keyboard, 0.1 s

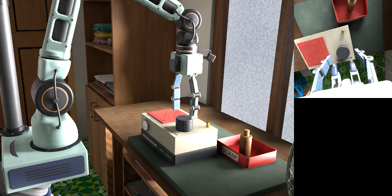R 123 300 913, 0 100 0, 44 0 -90, 89. Base. Camera 494, 0 28 96, 100 0 0

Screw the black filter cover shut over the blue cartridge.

> r15 q3 z6
